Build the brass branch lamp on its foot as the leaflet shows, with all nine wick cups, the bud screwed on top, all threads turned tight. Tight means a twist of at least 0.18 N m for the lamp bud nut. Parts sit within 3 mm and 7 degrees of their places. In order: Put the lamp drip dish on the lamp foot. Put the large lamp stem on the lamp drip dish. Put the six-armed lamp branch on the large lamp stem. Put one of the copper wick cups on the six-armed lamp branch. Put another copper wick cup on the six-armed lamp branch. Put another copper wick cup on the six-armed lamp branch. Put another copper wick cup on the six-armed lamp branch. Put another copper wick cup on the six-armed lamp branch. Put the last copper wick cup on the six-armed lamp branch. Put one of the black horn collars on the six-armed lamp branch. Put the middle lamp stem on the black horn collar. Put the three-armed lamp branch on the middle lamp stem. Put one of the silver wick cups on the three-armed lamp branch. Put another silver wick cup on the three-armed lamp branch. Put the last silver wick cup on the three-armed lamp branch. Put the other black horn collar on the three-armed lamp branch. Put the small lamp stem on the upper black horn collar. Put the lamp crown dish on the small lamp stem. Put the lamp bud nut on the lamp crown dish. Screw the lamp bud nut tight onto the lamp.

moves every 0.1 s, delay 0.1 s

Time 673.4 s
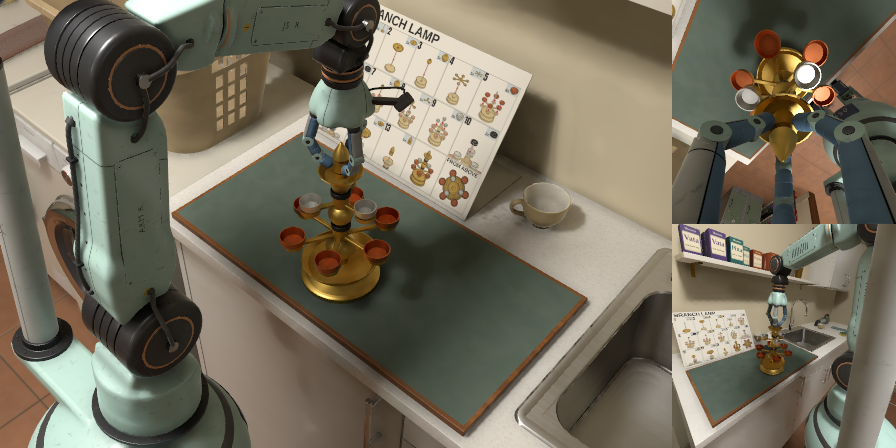C544 R503683483500600500441501419021t500481646i516509645m483509645e443601423

hold
R500500500500500500500t500506497i494495497m505497498
Rt500502499i498498499m502499499
Rt500499500i501501500m499500500
Rt500497500i503502500m497502500
Rt500496500m497502500
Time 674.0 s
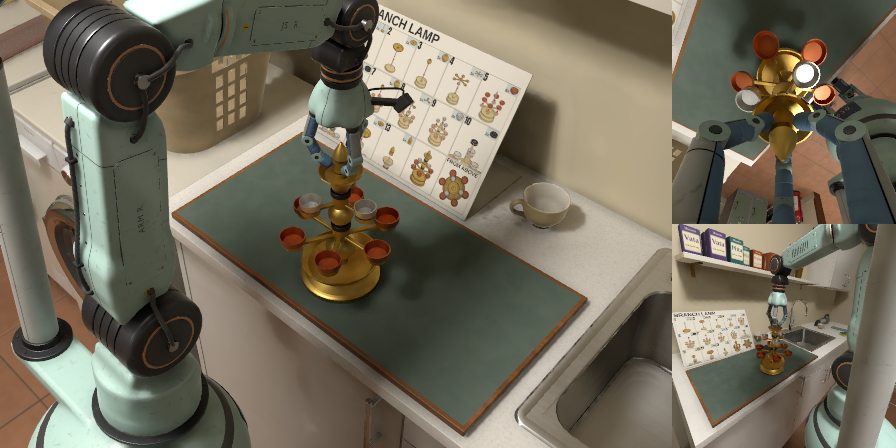C544 R503683483500600501441501419025t500479646i518510645m482510645e443602423

Ri502501500
hold
Rt500498500i502501501m498501501
R500500500500496500500i502502501
R500500500500478500500m498501501
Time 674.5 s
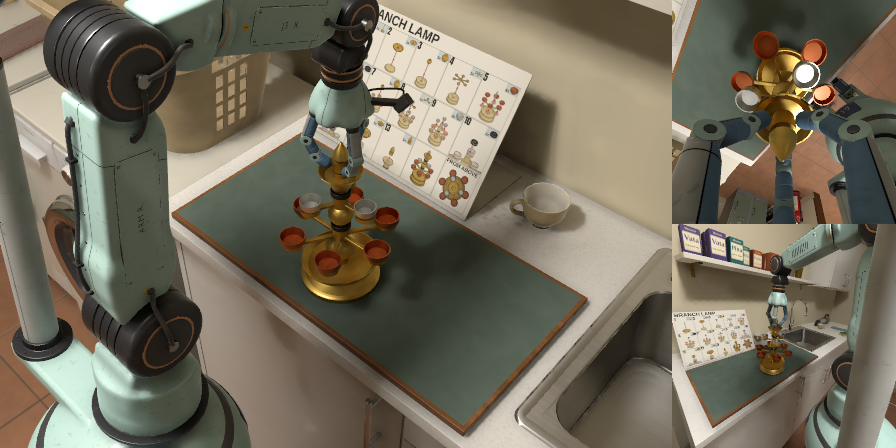C544 R503683483500600501441501419030t500476646i520511646m480511645e443602423

R500501500500459500500
R500501500500449500500
R500500500500448500500i501500500
R500500500500447500500
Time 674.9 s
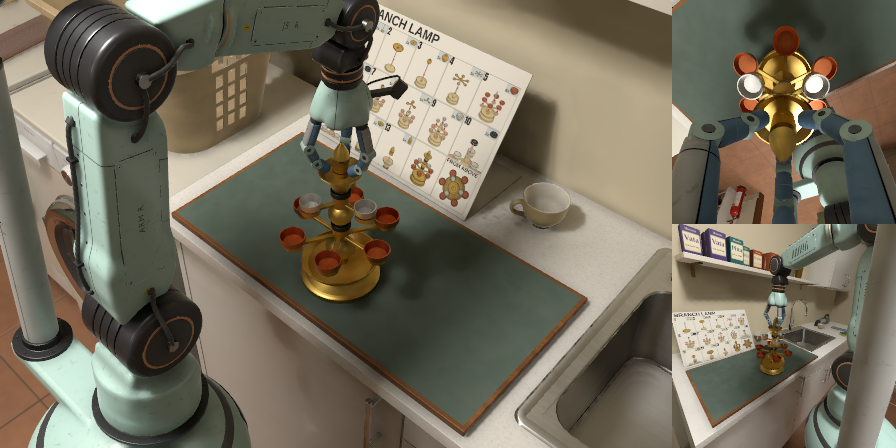C544 R503683483500600500499500400034t500475646i521513646m478512646e443602423

R500500500501447500500
R500500500501447500500
R500500500500448500500
R500500500500448500500
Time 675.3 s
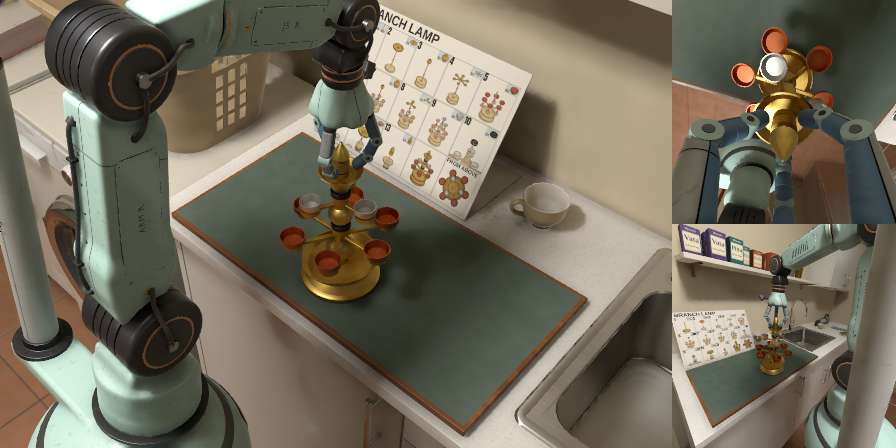C544 R503683483500600500571500430034t500475646i522512646m478512646e444602423

R500500500500448500500
R500500500501448500500
R500500500501447500500
R500500500500447500500
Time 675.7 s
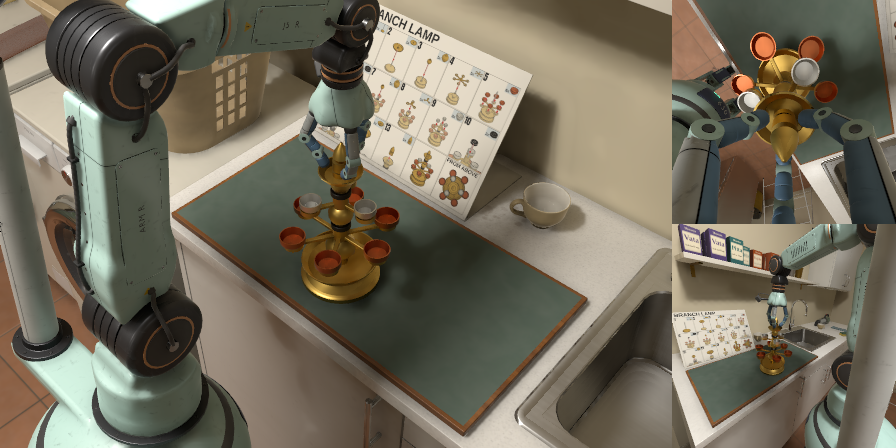C544 R503683483500600500600500491034t500475646i522512646m478512646e444602423

R500500500500447500500
R500501500500448500500
R500500500500448500500
R500500500500448500500
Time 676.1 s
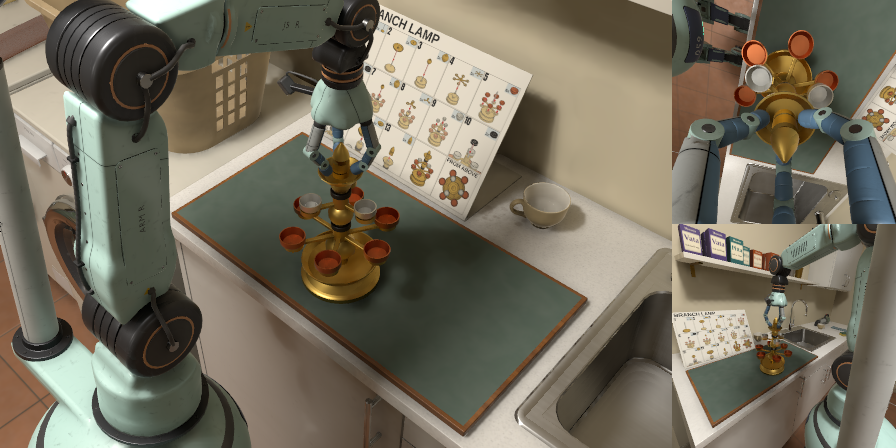C544 R503683483500600500575500566034t500475646i522512646m478512646e444602423

R500500500501448500500
R500500500501448500500
R500500500500448500500
R500500500500447500500
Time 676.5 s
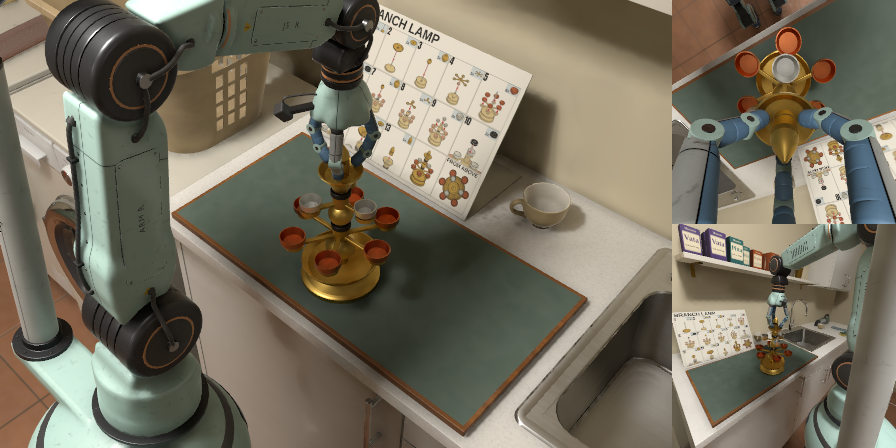C544 R503683483500600500507500600034t500475646i522512646m478512646e443602423

R500500500501447500500
R500500500501448499500
R500501500500448499500
R500500500500447500500
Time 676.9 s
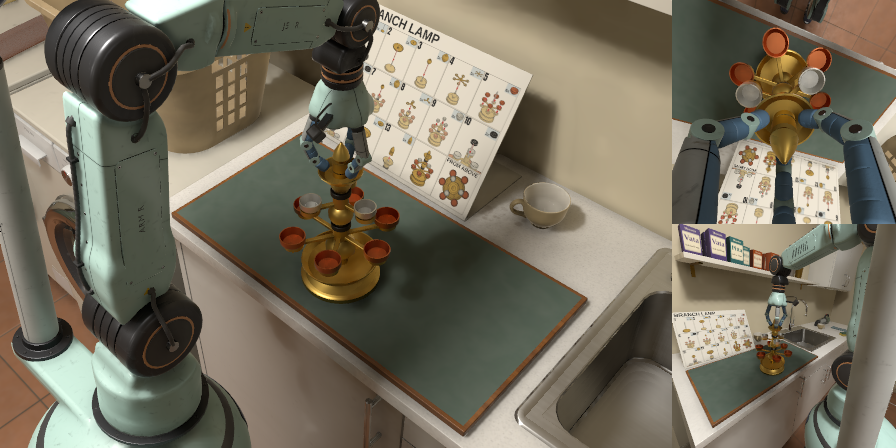C544 R503683483500600500434500575034t500475646i522512646m478512646e443602423

R500500500500447500500
R500500500500447500500
R500500500501448500500
R500500500501448500500
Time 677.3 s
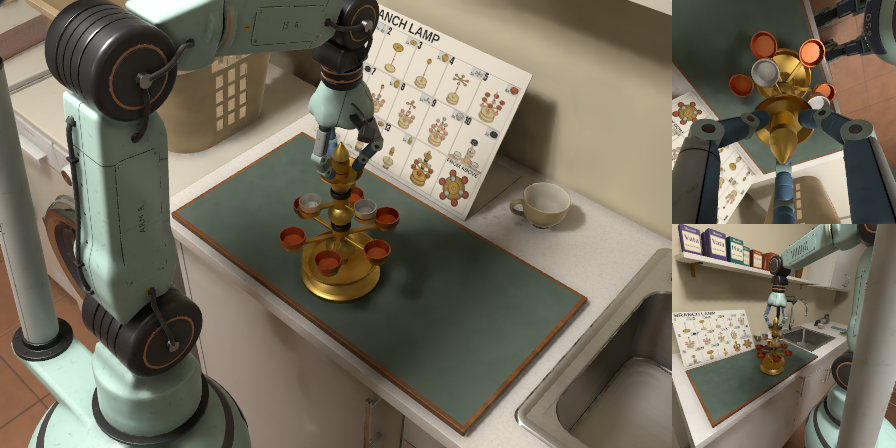C544 R503683483500600500400500504034t500475646i522512646m478512646e444602423

R500500500500451499500
R500500500500470499500
R500500500500489500500
hold
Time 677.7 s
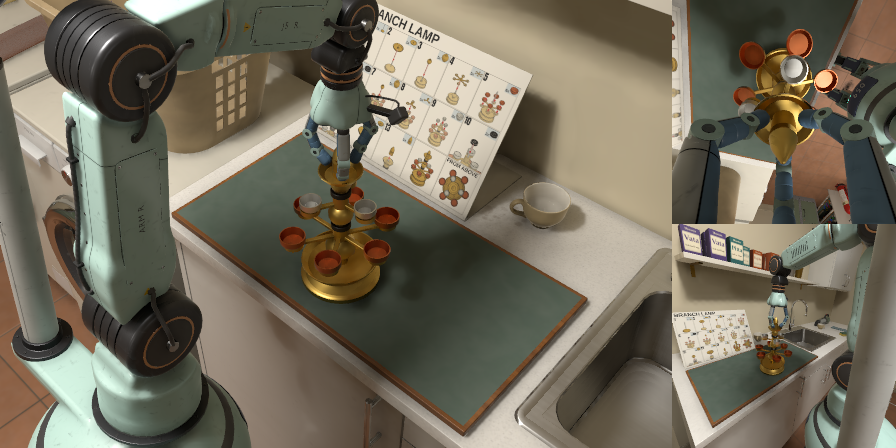C544 R503683483501600500419500441034t500475646i522512646m478512646e443602423

Rt500505500i495498500m505498500
Rt500511500i490495500m510495500
Rt500503500i499499500m501500500
Rt500505498i493495497m507496497
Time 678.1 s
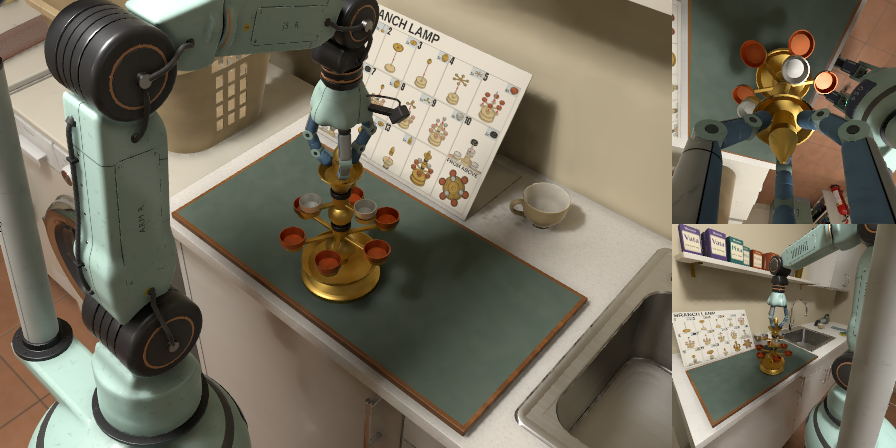C544 R503683483500600500419500441026t500479646i519511647m482511646e443602423

Rt500510494i488493492m513492492
Rt500510495i488493493m513492493
R500500500500504500500i490494495m511493494
R500500500500522500500
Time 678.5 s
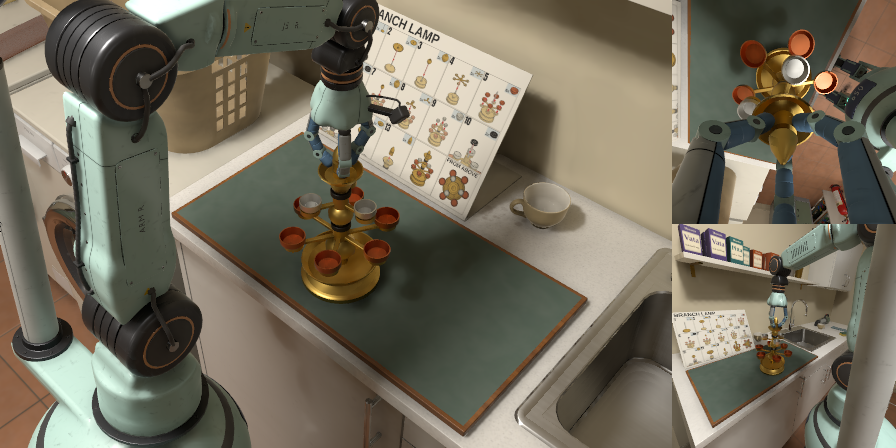C544 R503684483500600500419500441021t500481645i516509645m484510645e443602423

R500500500500541500500t500508497
R500500500500551500500m510492495
R500500500500553500500t500509496i488494494m512491494
R500500499500552500500t500511495i486493493m514490492
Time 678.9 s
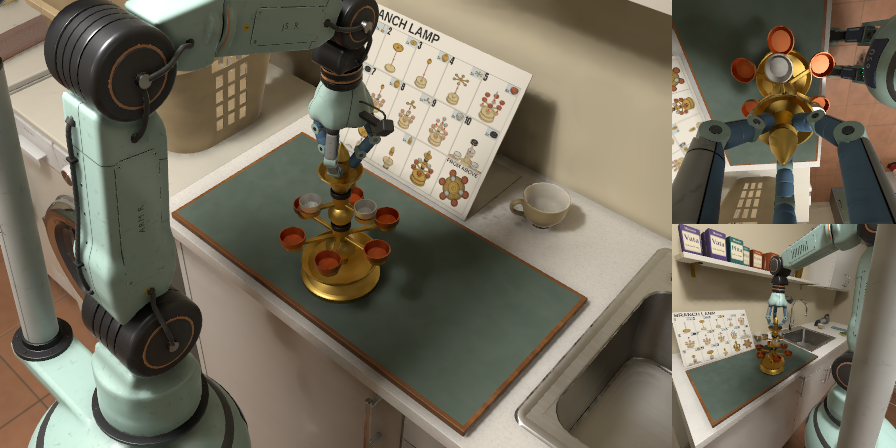C544 R503684483500600500401500489021t500481646i516508645m484510645e443602423

R501500499499552501500t500513494i484492492m515489491
R501500500499553501500
R501500500500552500500t500512494
R500500499500552500500
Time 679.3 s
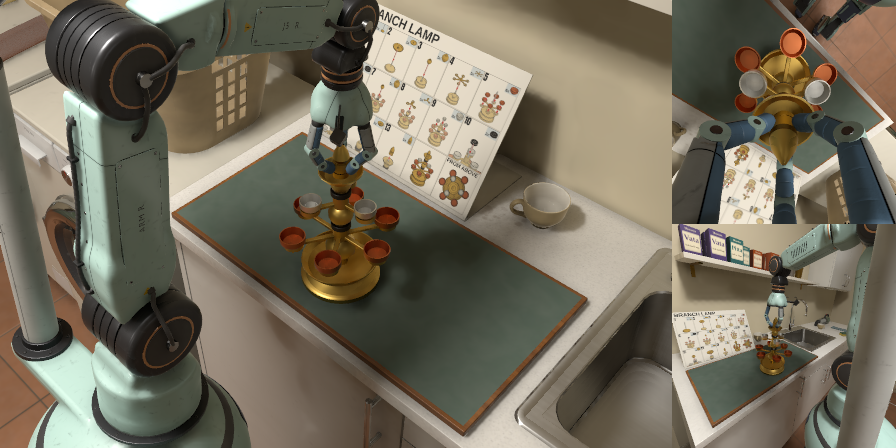C544 R503684483500600500429500571020t500482645i515509645m484510645e443602423

R500500499500552500500
R501500499499552500500
R500500499499552501500
R500500499500553501500m515487490
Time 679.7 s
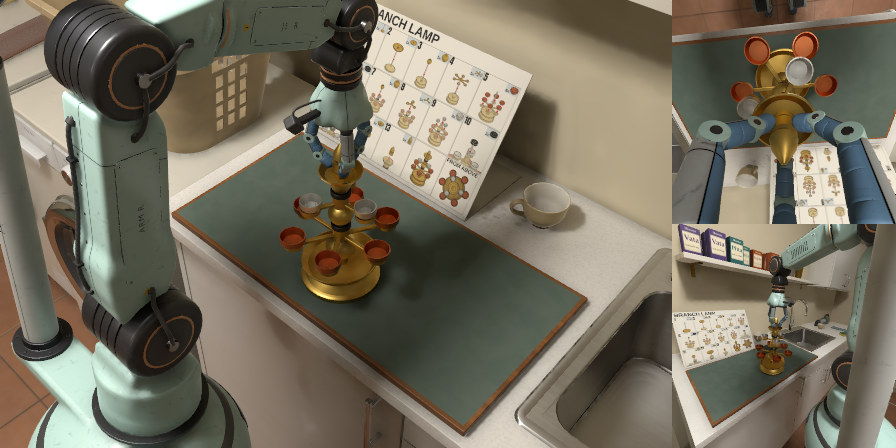C544 R503684483501600500490500599020t500482645i515509645m484510646e443602423

R500500499500552500500
R500500499499552500500
R500500499499552500500
R500500499500552500500
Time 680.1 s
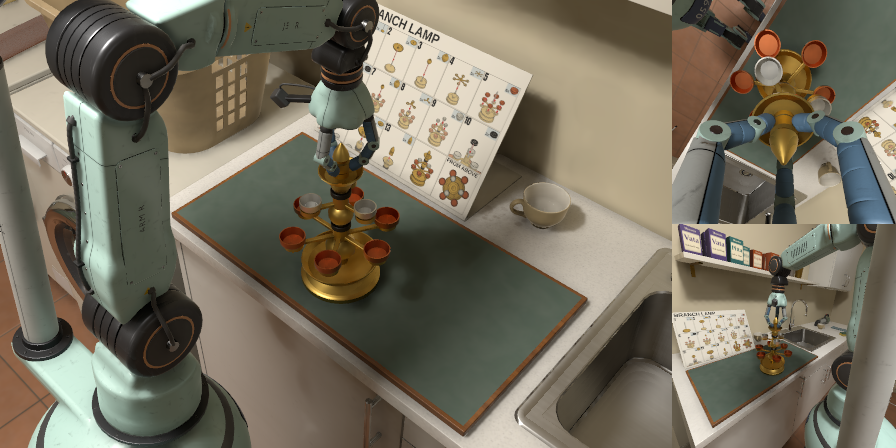C544 R504684484500600499572500570020t500482645i515509645m484510645e444602423

R500500499500552500500
R500500499500553501500
R500500499500552501500
R500500499499552500500
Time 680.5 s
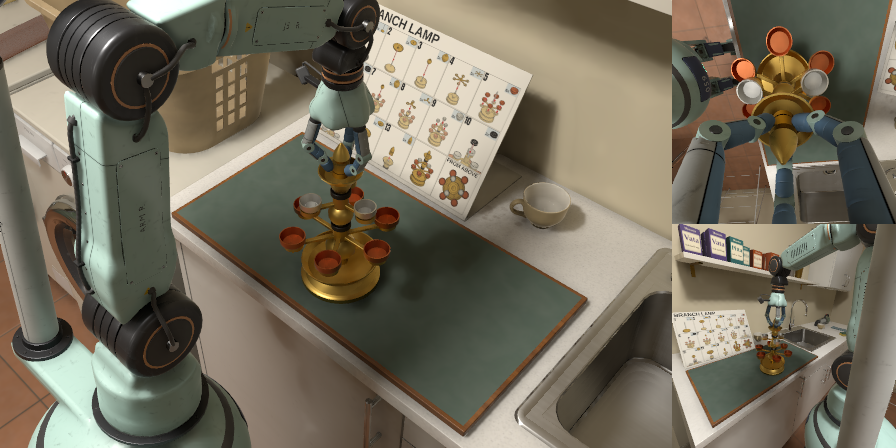C544 R504684484500600500600500498020t500481645i515508645m484510645e444602423

R499500499499552500500
R499500499500552500500i484493491m514488491
R499500499500552500500
R499500499500552500500
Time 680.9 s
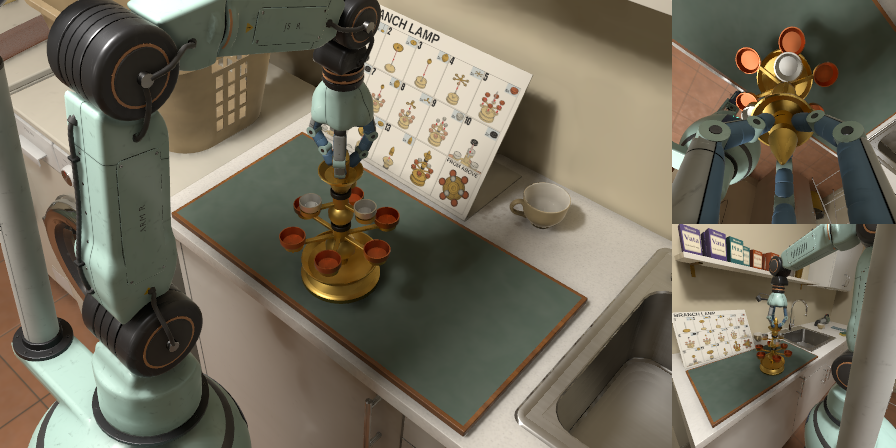C544 R504684483500600500576500435020t500481645i515508645m484509645e444602423

R499500500499552500500
R499500500499553501500
R499500500500552500500
R499500500500552500500
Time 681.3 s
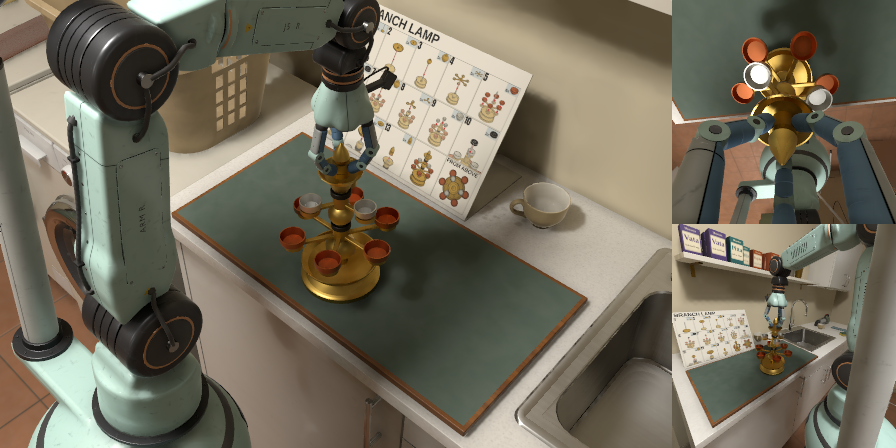C544 R504684483500600500497500400020t500481645i515508645m484509645e444602423

R499500500500549500500
R500500500500530500500
R500499500500510500500
Rt500511495i488494494m512490493
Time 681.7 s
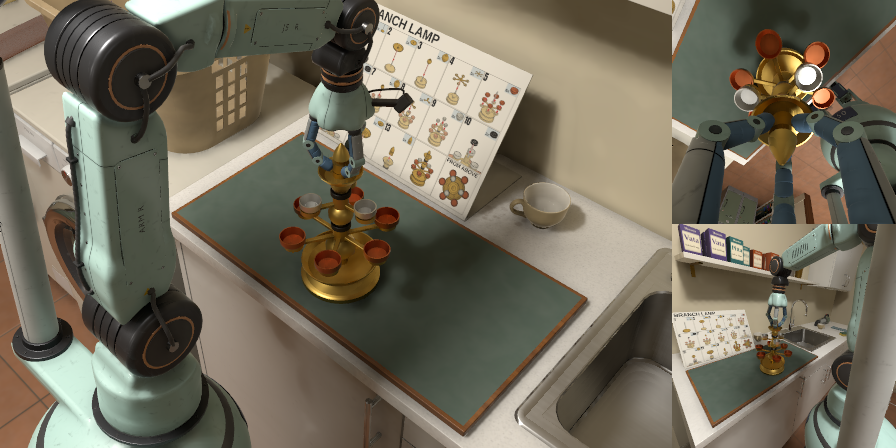C544 R504684483500600501445501416020t500481645i515508645m484509645e443602423

Rt500508497i491496496m509491495
hold
hold
Rt500509496
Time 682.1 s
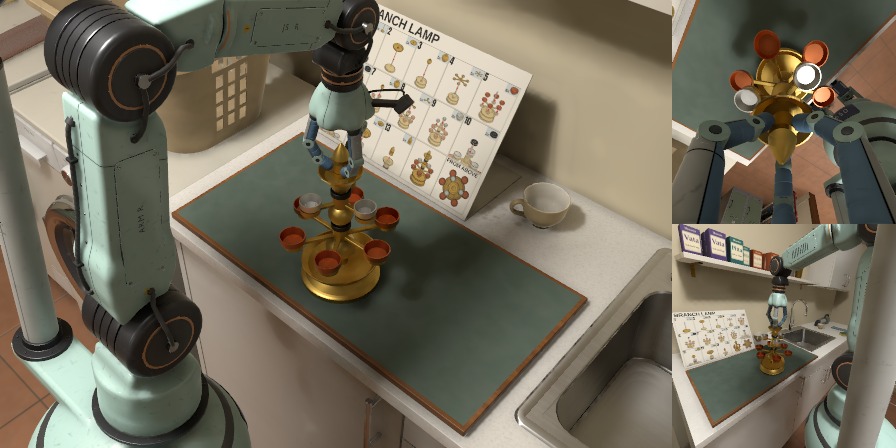C544 R504684483500600501444501417021t500480646i515509645m483509646e443602423

R500499501
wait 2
Rt500504498i495497498m505496497
Rt500499500i500499500m501500500
Rt500498500i502501500m498501500
Rt500496500i503502500m497501500
hold
Rt500498500
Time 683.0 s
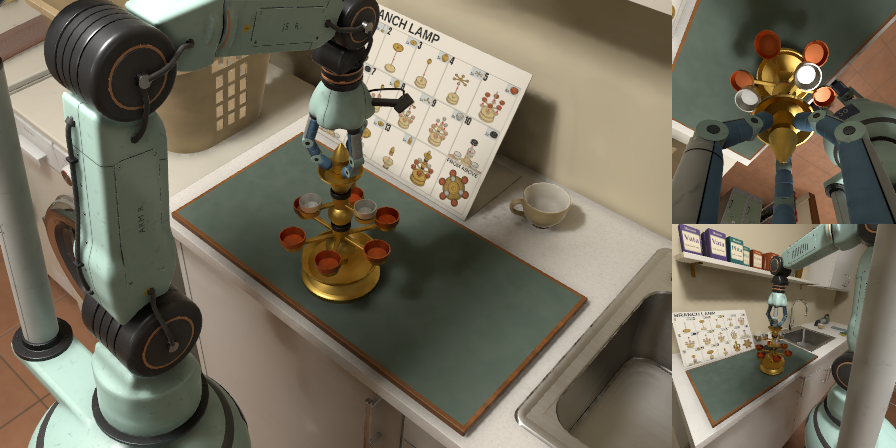C544 R504684483500600501444501417026t500478646i517510646m482510646e443602423

Ri502501500m498501500
Rt500499500i503501500m498502500
R500500500500488500500t500499501i503501501
R500500500500467500500i502501501
R500500500500453500500m499501501
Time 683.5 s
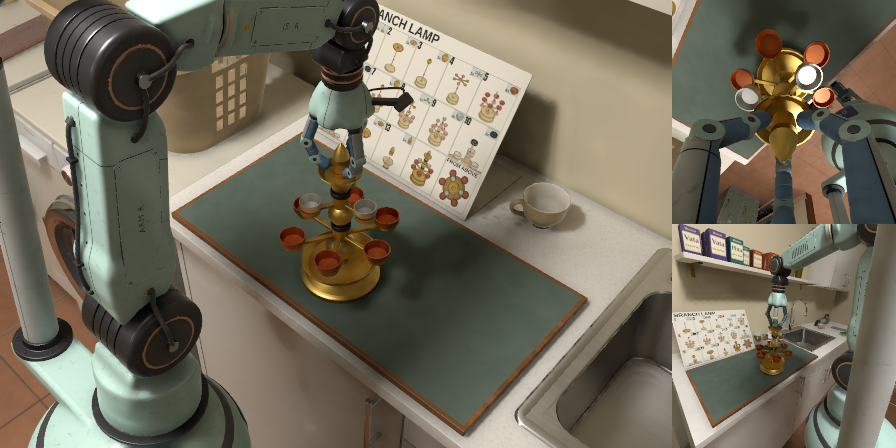C544 R504684483500600501450501413032t500476646i520512646m479512646e443602423

R500500500500449500500i501501500
R500500500500448500500t500499500
R500500500501448500500
R500500500501448500500
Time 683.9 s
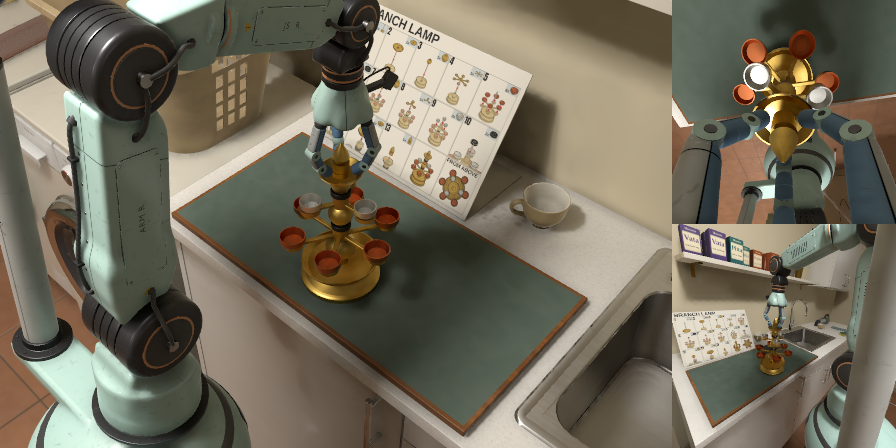C544 R504684483500600500522500402034t500475647i522512646m478513647e444602423

R500500500500448500500
R500500500500448500500
R500500500501447500500
R500500500501448500500
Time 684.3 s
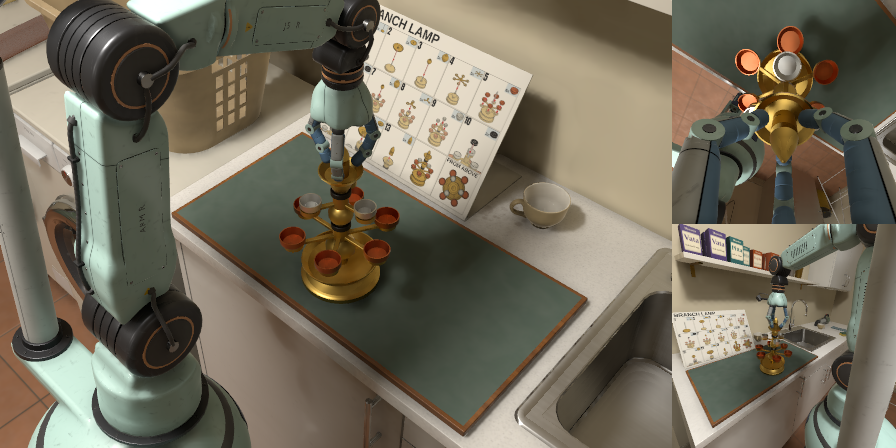C544 R503684483500600500585500447035t500474647i522513646m478513647e444602423

R500500500500448500500
R500500501500448500500
R500500501501448500500
R500500500501448500500
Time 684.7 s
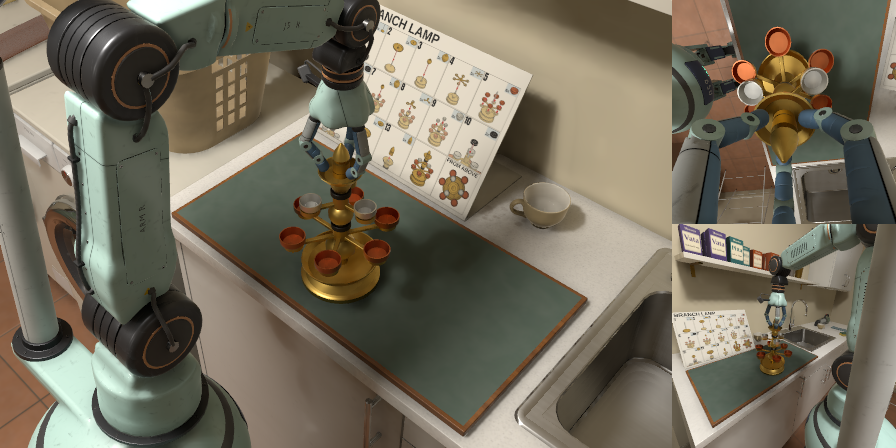C544 R503684484500600500594501533035t500474647i522513646m478513647e444602423

R500500499500449499500
R500500500500448499500
R500500501500448500500
R500500500500448500500
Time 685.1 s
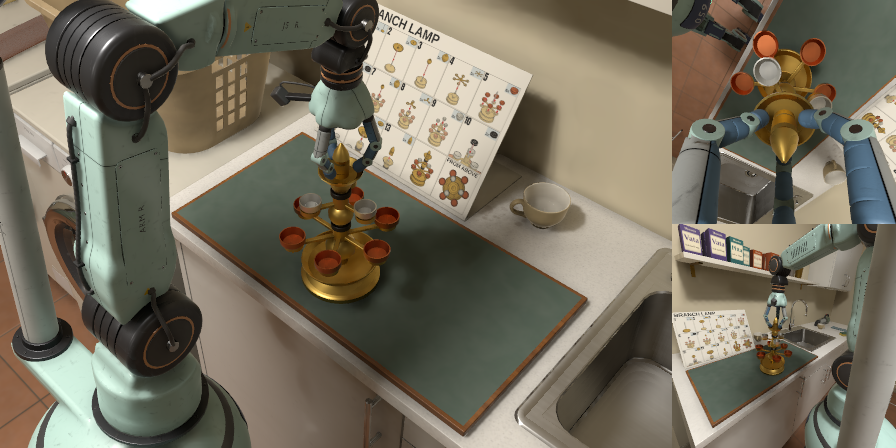C544 R503684484500600500552500586035t500474647i522513646m478513647e444602423

R500500500500448500500
R500499500500448500500
R500500500500448500500
R500500500501448500500
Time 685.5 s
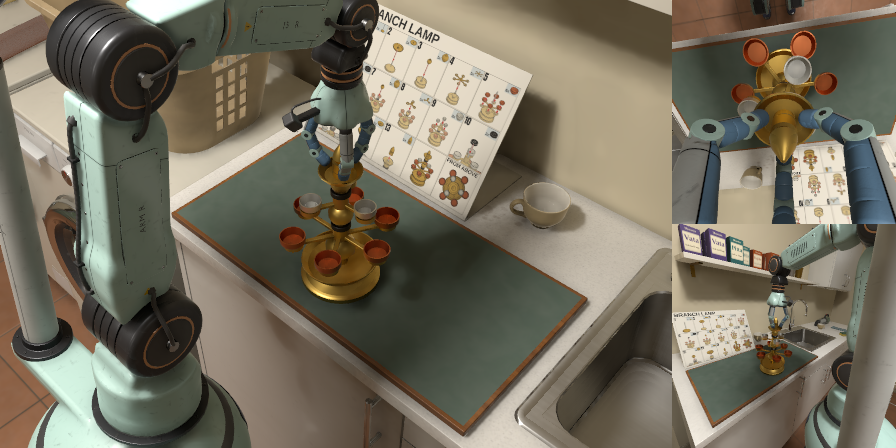C544 R503683484500600500475500597035t500474647i522513646m478513647e444602423

R500500500501448500500
R500500500500448500500
R500500500500448500500
R500500500500448500500
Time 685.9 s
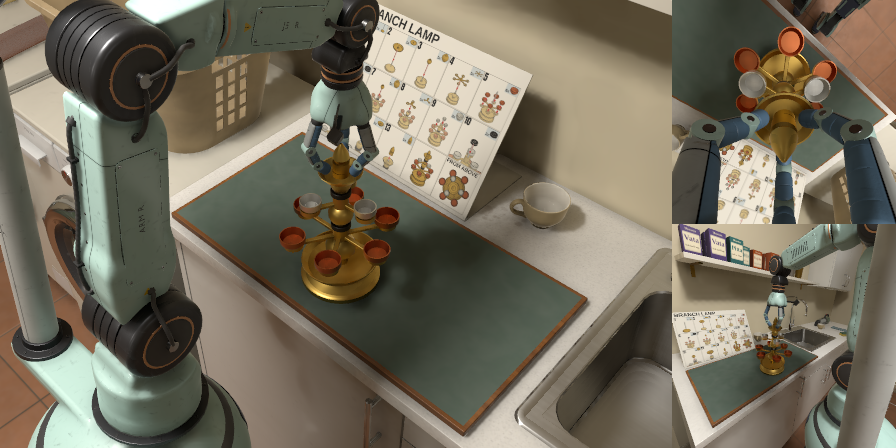C544 R503683484500600500414500551035t500474647i522513646m478513647e444602423

R500500500501447499500
R500500500501448499500
R500499500500448500500
R501499500500460500500
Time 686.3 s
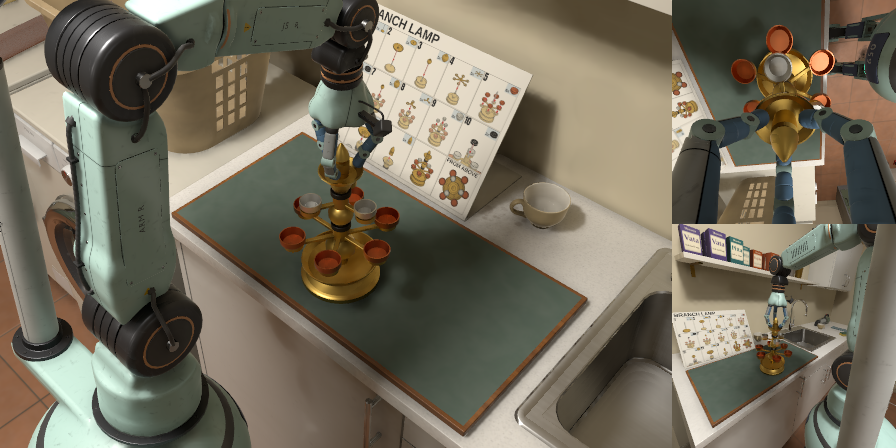C544 R503683484500600501403501474035t500474647i522513646m478513647e443602423

R501500500500481500500
hold
hold
Rt500512500i490494500m510494500
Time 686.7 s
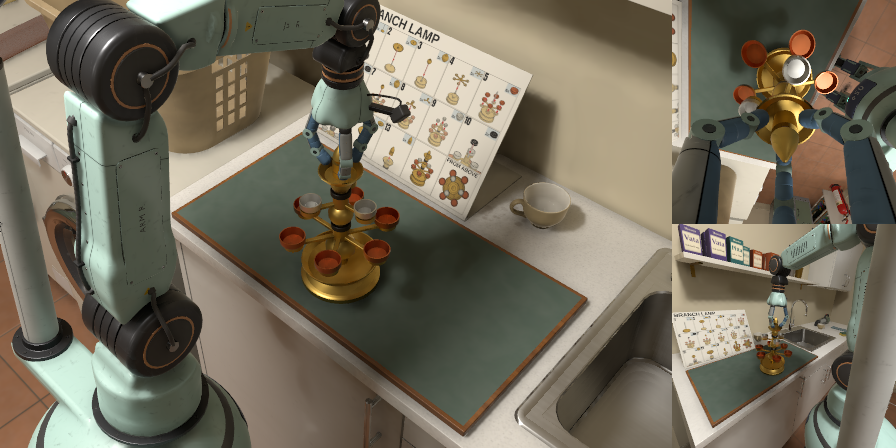C544 R504683484500600500419500441035t500474647i522513646m478513647e444602423

Rt500504499i496498499m505497498
Rt500504500i497498500m504498500
Rt500502499i498499499m503499499
Rt500509497i490494496m510494496
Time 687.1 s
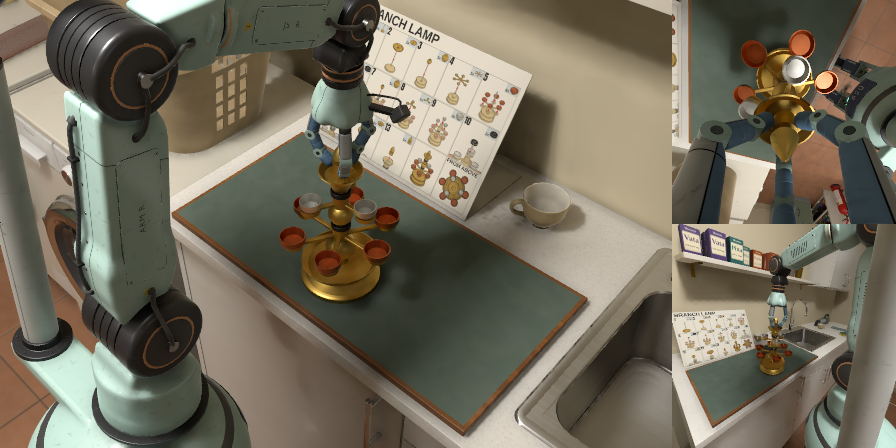C544 R504683484500600500419500441025t500480647i518511646m482510647e444602423

Rt500514494i483490492m517490491
Rt500516493i480489489m520488489
hold
R500500500500512500500m519489489
R500500500500533500500
